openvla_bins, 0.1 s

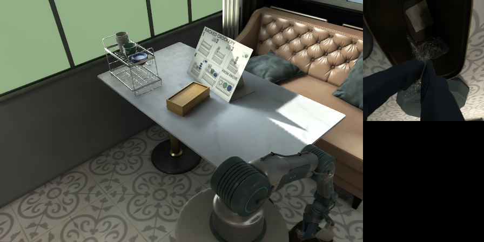R 604 553 1494, -17 88 45, 17 47 -87, 1. Base. Camera 1717, -7 -78 -62

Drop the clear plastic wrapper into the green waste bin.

128 129 130 126 128 128 118 128 128 128
